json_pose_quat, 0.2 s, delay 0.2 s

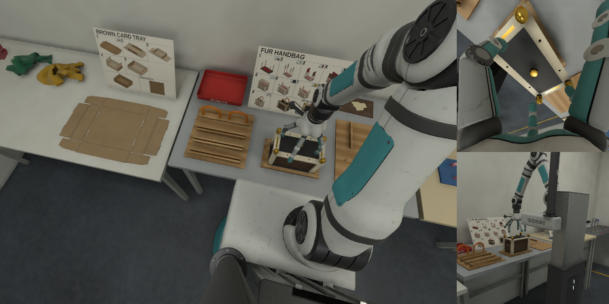R 435 4 193, -2 -2 -100, -1 -100 2, 136, tips 0 -75 147, 113 -37 129, 45 62 147, -45 62 147, -113 -37 129. Base. Camera -1 200 938, 38 9 -92, 24 -97 0
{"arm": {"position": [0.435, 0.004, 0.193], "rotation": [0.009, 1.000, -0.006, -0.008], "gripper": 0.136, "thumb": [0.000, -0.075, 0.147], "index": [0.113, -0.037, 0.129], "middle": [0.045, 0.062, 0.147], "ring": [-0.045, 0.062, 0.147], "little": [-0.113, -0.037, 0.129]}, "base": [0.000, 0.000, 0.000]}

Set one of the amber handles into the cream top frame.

{"arm": {"position": [0.456, 0.049, 0.197], "rotation": [0.007, 0.992, 0.124, -0.009], "gripper": 0.109, "thumb": [0.000, -0.066, 0.147], "middle": [0.034, 0.048, 0.147], "ring": [-0.035, 0.048, 0.147]}}
